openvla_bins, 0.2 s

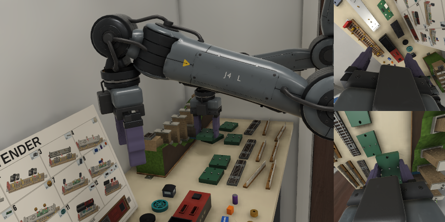R 138 74 1124, 9 95 31, -90 -6 44, 53. L -68 69 623, 9 95 31, -31 -27 91, 94. Base. Camera 516, -9 -95 -31

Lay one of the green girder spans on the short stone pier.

91 112 114 128 127 128 119 128 128 128 128 128 128 255 128 128 128
